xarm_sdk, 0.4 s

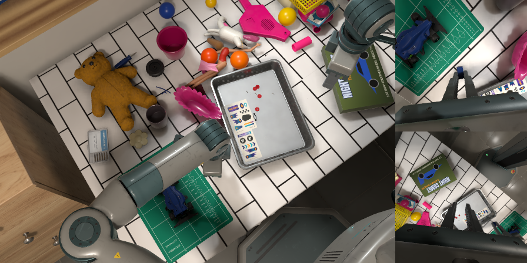R 403 -300 250, 0 0 -100, -34 94 0, 27. L 490 24 17, 0 0 -100, 70 -71 0, 17. Camera 277 180 1099, 28 -17 -94, -68 -73 -7
right.set_servo_cartesian([403.1, -299.6, 249.7, 179.9, 0.2, -160.2])
right.set_gripper_position(181)
left.set_servo_cartesian([489.8, 24.1, 16.6, 180.0, -0.1, 44.5])
left.set_gripper_position(116)

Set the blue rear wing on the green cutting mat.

right.set_servo_cartesian([403.0, -299.7, 249.7, 179.9, 0.2, -160.2])
left.set_servo_cartesian([489.8, 24.4, 16.8, 180.0, -0.1, 44.5])
left.set_gripper_position(348)
